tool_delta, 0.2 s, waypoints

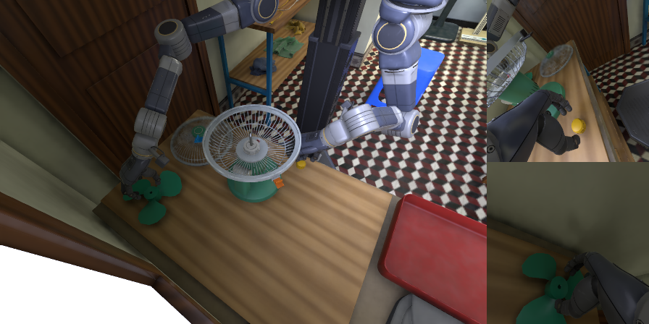R -359 613 342, 0 100 0, -80 0 -59, 56, tips 15 11 124, 24 82 125, 6 82 125, -10 40 66, -22 39 59. L 152 624 447, 0 100 0, 95 0 -32, 47, tips 15 -15 124, 23 -78 126, 6 -78 125, -10 -40 66, -21 -39 59. Base. Camera 686, -6 82 57, 100 8 0

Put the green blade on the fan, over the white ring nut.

R501500524499500500499t500500500i500500500m500500500r500500500l500500500 L500500529499500501500t500500500i500500500m500501500r500500500l500500501 B500500500
